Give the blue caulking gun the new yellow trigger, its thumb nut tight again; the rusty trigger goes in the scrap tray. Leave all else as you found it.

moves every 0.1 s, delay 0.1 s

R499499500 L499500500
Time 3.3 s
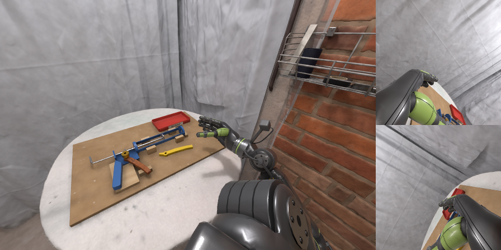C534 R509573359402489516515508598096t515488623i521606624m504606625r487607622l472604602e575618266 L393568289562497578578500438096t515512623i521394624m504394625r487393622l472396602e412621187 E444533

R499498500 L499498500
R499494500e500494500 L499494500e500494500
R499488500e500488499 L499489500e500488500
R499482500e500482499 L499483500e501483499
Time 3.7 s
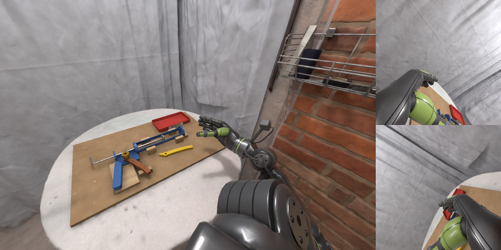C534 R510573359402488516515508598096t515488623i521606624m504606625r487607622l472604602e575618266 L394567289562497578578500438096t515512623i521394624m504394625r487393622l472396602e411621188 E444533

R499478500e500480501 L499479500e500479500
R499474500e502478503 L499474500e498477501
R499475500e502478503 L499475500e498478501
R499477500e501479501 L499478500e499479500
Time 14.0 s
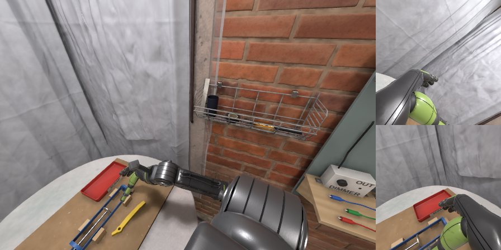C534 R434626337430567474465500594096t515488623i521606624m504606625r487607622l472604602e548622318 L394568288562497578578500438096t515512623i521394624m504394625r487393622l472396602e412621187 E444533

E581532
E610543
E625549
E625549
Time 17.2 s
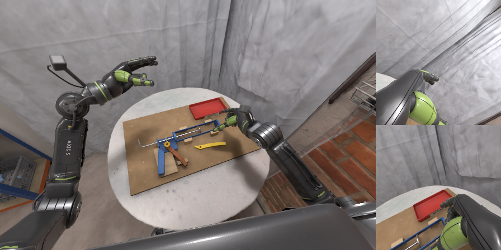C552 R533620351433567533544500590072t515488623i515605624m506544576r490540570l478539563e597616255 L470561348600497508508500400096t515512623i524395624m506394625r490460566l479461560e408615265 E491552

Rr500500498 L501497498499501498500
Rr500500498 L504492496498503494500e500499501
L506487494497504489500e499499501
L507484492495506485500e499499501
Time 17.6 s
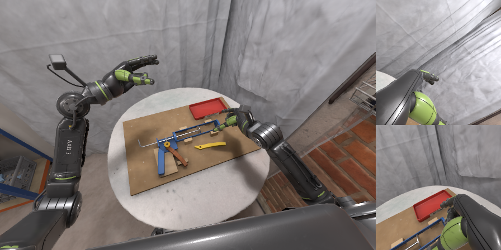C552 R533620351433567533544500590072t515488623i515605624m506544574r490540567l479539560e597616255 L471559347599491505505497400096t515512623i524395624m506394625r490460566l479461560e408615265 E491552

L508480491492508482500e499499502
L509476490490510478500e499497503
L508474489487512474500e499498502
L505473490484514471500e499498502
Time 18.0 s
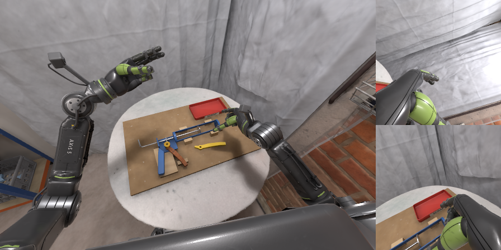C552 R533620351433567533544500590072t515488623i515605624m506544574r490540567l479539560e597616255 L474549343593462496490485402096t515512623i524395624m506394625r490460566l479461560e408614266 E491552

L502472492480516468500e499497503
L498473496476518465500e498497503
L496477501473519463500e498497504
L493483506469520462500e499497504
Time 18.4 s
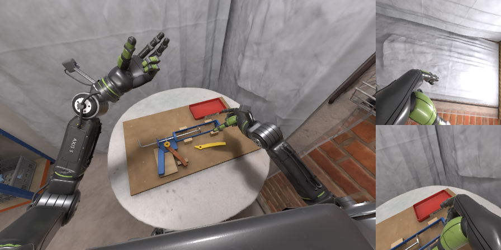C552 R533620351433567533544500590072t515488623i515605624m506544574r490540567l479539560e597616255 L474536341562422497455468416096t515512623i524395624m506394625r490460566l479461560e407612267 E491552

L492490512466522462500e499497503
L493499518462523461500e499496504
L495510524459523461500e499497504
L498521526456523461500
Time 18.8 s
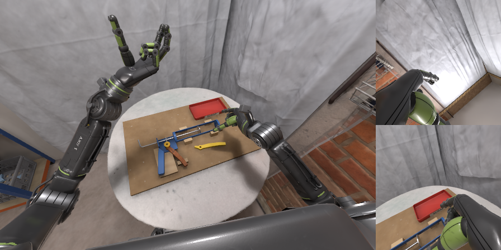C552 R533620351433567533544500590072t515488623i515605624m506544574r490540567l479539560e597616255 L469534349514407533415472455096t515512623i524395624m506394625r490460566l479461560e406611269 E491552

L503533527454521462500
L509544525452520463500
L514555521450518464500
L517562514449515467500
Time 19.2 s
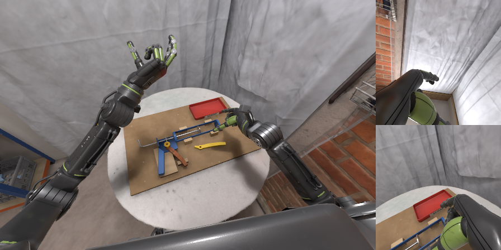C552 R533620351433567533544500590072t515488623i515605624m506544574r490540567l479539560e597616255 L470548362489442581401503489096t515512623i524395624m506394625r490460566l479461560e405609270 E491552

L518567506447511469500
L514568498446506471500e492490506
L510567489448501475500e488486507
L505564482450496479500e488486506
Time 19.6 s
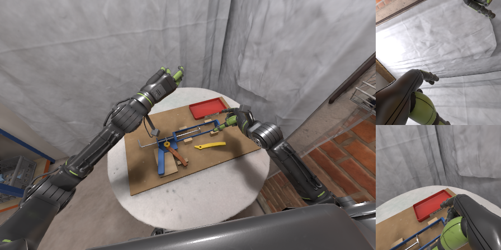C552 R533620351433567533544500590072t515488623i515605624m506544574r490540567l479539560e596616255 L477584365495531595413545481096t515512623i524395624m506394625r490460566l479461560e403607272 E491552

L501559476453493483500e490487505
L499553471457491486500e491488504
L496547467460489489500e492489504
L495540467465488493500e493491504
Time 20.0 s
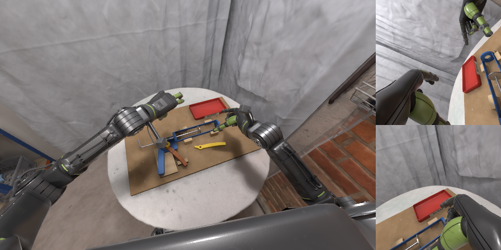C552 R533620351433567533544500590072t515488623i515605624m506544574r490540567l479539560e597616255 L478612353501584555428539442096t515512623i524395624m506394625r490460566l479461560e399602274 E491552

L493532469470489496500e494491504
L492526471474489497500e495492503
L492519475479490499500e496494502
L494514479484492500500e497495502
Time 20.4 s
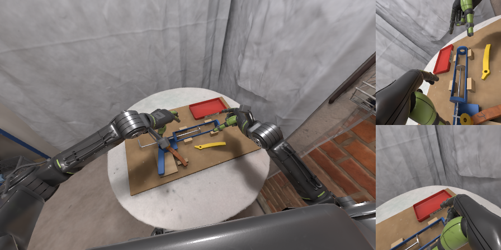C552 R533620351433567533544500590072t515488623i515605624m506544574r490540567l479539560e597616255 L475626338501599515442513419096t515512623i524395624m506394625r490460566l479461560e396598275 E491552

L495509485489495500500e498496502
L497505491493497500500e499498501
L498502496
hold
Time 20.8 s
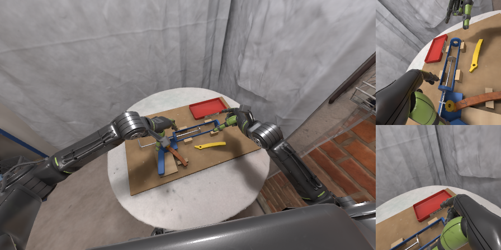C552 R533620351433567533544500590072t515488623i515605624m506544574r490540567l479539560e597616255 L474630332500600500448500414096t515512623i524395624m506394625r490460566l479461560e395597275 E491552

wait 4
L500498498
hold
L499498499
hold
